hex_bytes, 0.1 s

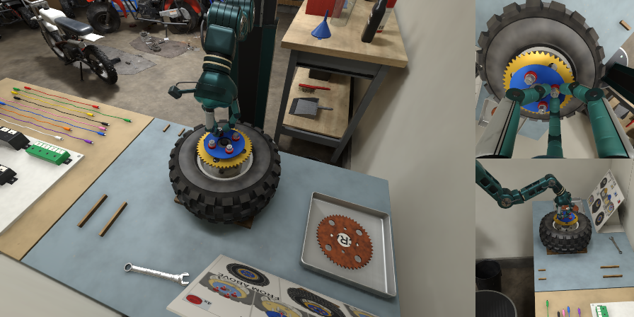R -46 396 434, 0 100 0, 33 0 94, 17, tips 0 -16 152, 16 9 152, -15 8 152. Base. Camera 615, 1 77 64, 100 -1 0

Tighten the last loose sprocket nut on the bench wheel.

8088047FD8057F781DEE38008218007E87F280181E7EF802800800800
